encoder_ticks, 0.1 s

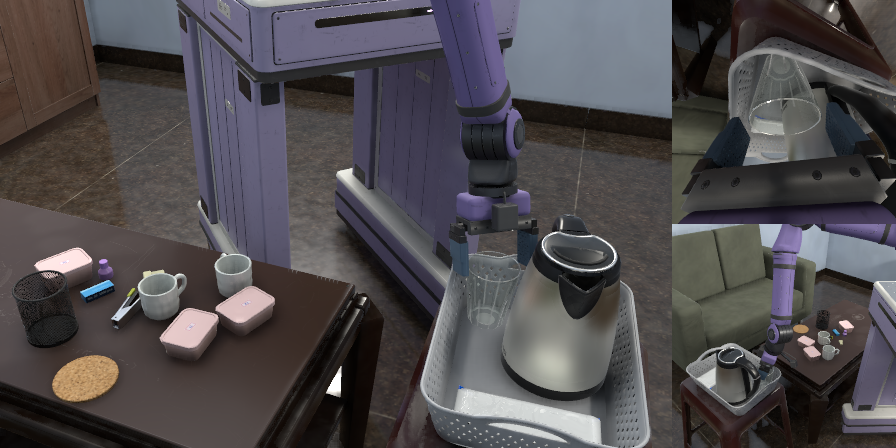R joints 19 77 21 106 41 -29 -47, 799 -85 650, 33 -8 -94, 20 98 -1, 94. Camera 1428 -634 1213, -77 36 -53, 42 91 0
2260,2924,2287,3252,2516,1712,1517,94

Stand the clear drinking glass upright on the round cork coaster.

2259,2950,2286,3226,2507,1712,1515,94
